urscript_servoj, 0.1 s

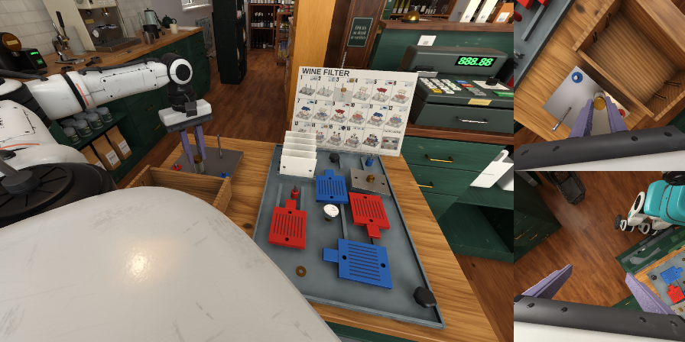R joints 169 54 -140 82 126 -116 17, 359 -421 420, 0 0 -100, 0 100 0, 128. L joints 87 106 -88 97 91 -89 82, 279 609 94, 0 0 -100, -100 -1 0, 29. Torso joints 386. Base. Head 54 41. Camera 119 68 503, 44 61 -66, 81 -59 0
servoj([2.9533, 0.9400, -2.4507, 1.4387, 2.1963, -2.0198, 0.3024]) # right
rq_move(0) # right
servoj([1.5207, 1.8471, -1.5278, 1.6966, 1.5850, -1.5619, 1.4309]) # left
rq_move(198) # left
set_torso([0.386])
set_base([0.000, 0.000, 0.0000])
set_head([0.9427, 0.7214])

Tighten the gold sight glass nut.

servoj([2.9519, 0.9412, -2.4506, 1.4412, 2.1956, -2.0179, 0.3040]) # right
servoj([1.5251, 1.8399, -1.5331, 1.6902, 1.5808, -1.5641, 0.9519]) # left
rq_move(255) # left
set_torso([0.387])
set_base([0.000, 0.000, -0.0004])
